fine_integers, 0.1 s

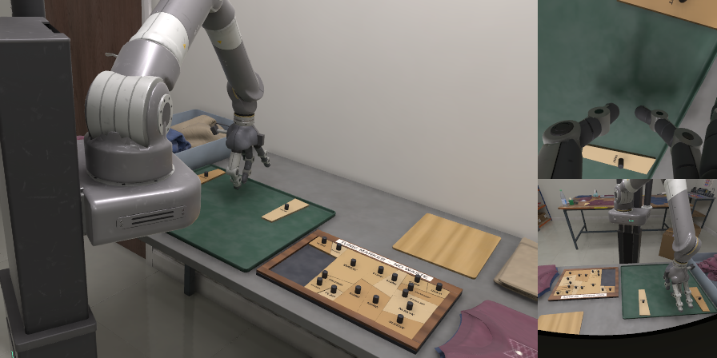R 521 434 67, 2 1 -100, 81 58 2, 21, tips 0 -24 176, 30 121 160, 0 21 178, -30 124 157. Base. Camera -195 -849 713, 49 77 -40, 86 -51 8
52076,43375,6703,14336,27840,222,2139,0,-2368,17615,3034,12077,16048,0,2101,17807,-3035,12419,15733,0,0,0

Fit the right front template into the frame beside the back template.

50976,48606,6643,15480,27219,206,2105,0,-2358,17623,3034,12496,15640,0,2080,17802,-3034,12348,15784,-2,1,1
